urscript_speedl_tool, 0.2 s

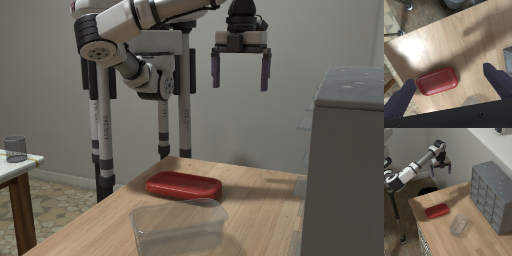R 112 113 832, 0 100 0, 87 -1 -49, 110. Camera 1265, 0 26 97, 100 0 0

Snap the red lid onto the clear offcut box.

speedl(in_tool([-0.091, -0.045, 0.043, -0.01, 0.00, 0.76]), a=5)
rq_move(0)
